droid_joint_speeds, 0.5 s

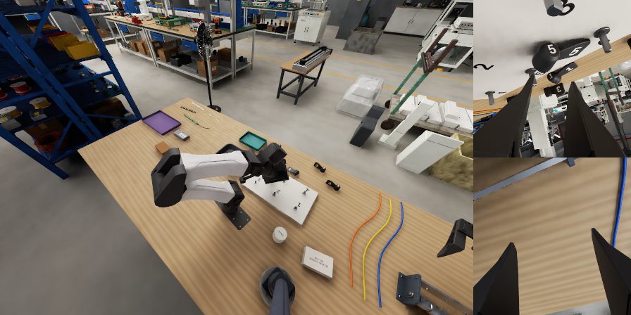R joints 1 26 73 82 90 1, 399 -294 967, -2 0 -100, 0 100 0, 75. L joints 16 -46 157 24 93 -30, 284 268 907, 69 -14 -71, 54 75 38, 36. Camera -109 60 1494, 44 50 -75, 76 -65 0

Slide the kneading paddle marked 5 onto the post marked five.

[0.00, 0.00, 0.00, 0.00, 0.00, 0.00, 0.00, -0.17, -0.11, 0.04, 0.03, -0.25, -0.26, 0.57]
